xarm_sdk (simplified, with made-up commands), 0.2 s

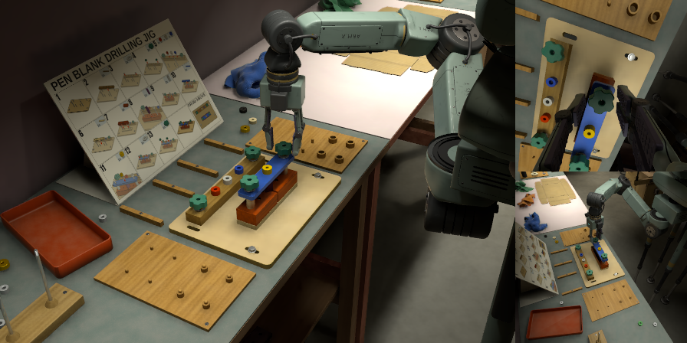R 615 -67 979, 0 0 -100, -95 -30 0, 45. Base. Camera 58 921 1668, 44 -70 -56, -86 -52 -3
arm.set_servo_cartesian([615.4, -66.9, 978.9, 179.8, 0.0, -72.4])
arm.set_gripper_position(319)
base.move(0.0, 0.0, 0.0)

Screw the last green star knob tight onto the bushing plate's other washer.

arm.set_servo_cartesian([615.5, -66.9, 978.9, 179.8, 0.0, -60.9])
base.move(-0.1, 0.0, 0.0)
